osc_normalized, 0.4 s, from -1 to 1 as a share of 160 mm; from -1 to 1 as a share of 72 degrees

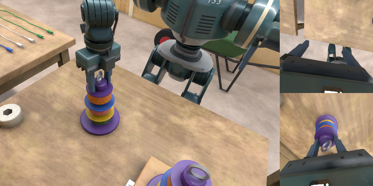R 501 -113 185, 1 0 -100, -98 21 -1, 48. L 303 280 303, 0 0 -100, 0 -100 0, 110. Base. Camera 814 147 567, -65 -27 -71, -50 86 14

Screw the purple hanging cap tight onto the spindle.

[0.000, -0.002, -0.003, -0.010, -0.001, 0.630, -0.05, 0.000, 0.000, 0.000, 0.000, 0.000, 0.000, -1.00, 0.000, 0.000, 0.000]
